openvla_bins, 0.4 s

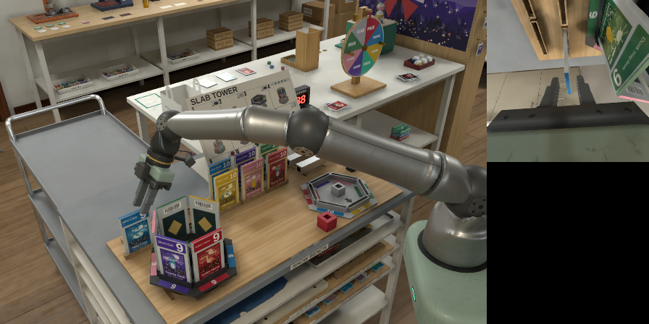R -261 111 1203, -38 90 21, 60 42 -68, 30. Base. Camera 1741, -2 -85 -53

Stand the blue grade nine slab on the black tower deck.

118 152 134 128 128 128 69 128 128 128
